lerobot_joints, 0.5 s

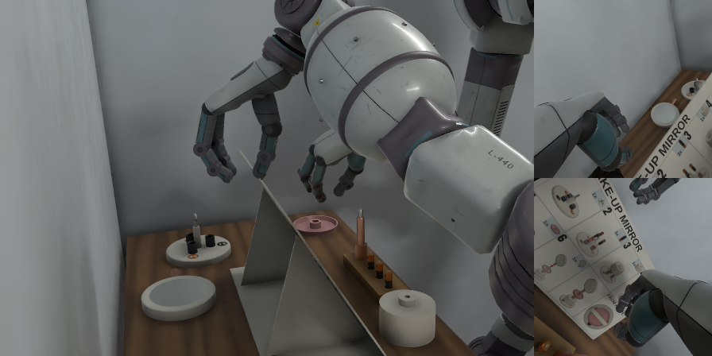R joints 25 10 -51 142 -31 -110 5, 423 -10 188, 21 -40 -89, 93 36 5, 20, tips 22 37 153, 33 76 155, 9 78 154. L joints 45 56 -19 140 46 -97 49, 540 264 316, 0 0 -100, -100 0 0, 27, tips 22 -35 152, 33 -81 154, 9 -82 154. Torso joints 510. Base. Camera 386 1074 551, 14 -95 -29, -99 -13 -6
{"right_j1.pos": 24.8, "right_j2.pos": 9.8, "right_j3.pos": -51.0, "right_j4.pos": 142.2, "right_j5.pos": -31.2, "right_j6.pos": -109.8, "right_j7.pos": 5.0, "right_grip.pos": 17, "right_thumb_x.pos": 21.9, "right_thumb_y.pos": 36.7, "right_thumb_z.pos": 153.0, "right_index_x.pos": 33.5, "right_index_y.pos": 76.1, "right_index_z.pos": 154.6, "right_middle_x.pos": 8.7, "right_middle_y.pos": 77.7, "right_middle_z.pos": 154.2, "left_j1.pos": 45.1, "left_j2.pos": 56.3, "left_j3.pos": -19.3, "left_j4.pos": 139.7, "left_j5.pos": 45.8, "left_j6.pos": -97.5, "left_j7.pos": 49.5, "left_grip.pos": 22, "left_thumb_x.pos": 22.0, "left_thumb_y.pos": -34.9, "left_thumb_z.pos": 152.4, "left_index_x.pos": 33.3, "left_index_y.pos": -81.4, "left_index_z.pos": 154.1, "left_middle_x.pos": 9.2, "left_middle_y.pos": -82.4, "left_middle_z.pos": 153.6, "t1.pos": 510.1, "forward.pos": 0.0, "left.pos": 0.0, "turn_left.pos": 0.0}

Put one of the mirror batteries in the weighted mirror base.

{"right_j1.pos": 17.5, "right_j2.pos": 10.8, "right_j3.pos": -53.9, "right_j4.pos": 142.5, "right_j5.pos": -23.0, "right_j6.pos": -103.0, "right_j7.pos": 12.2, "right_grip.pos": 15, "right_thumb_x.pos": 21.5, "right_thumb_y.pos": 38.4, "right_thumb_z.pos": 153.4, "right_index_x.pos": 33.3, "right_index_y.pos": 77.4, "right_index_z.pos": 154.9, "right_middle_x.pos": 8.9, "right_middle_y.pos": 77.4, "right_middle_z.pos": 154.4, "left_j1.pos": 45.2, "left_j2.pos": 56.4, "left_j3.pos": -19.2, "left_j4.pos": 139.8, "left_j5.pos": 45.9, "left_j6.pos": -97.5, "left_j7.pos": 49.5, "left_grip.pos": 27, "left_thumb_x.pos": 21.4, "left_thumb_y.pos": -32.0, "left_thumb_z.pos": 153.2, "left_index_x.pos": 33.4, "left_index_y.pos": -83.8, "left_index_z.pos": 154.5, "left_middle_x.pos": 9.2, "left_middle_y.pos": -84.9, "left_middle_z.pos": 154.3, "t1.pos": 509.6, "forward.pos": 0.1, "left.pos": -0.1, "turn_left.pos": 0.0}
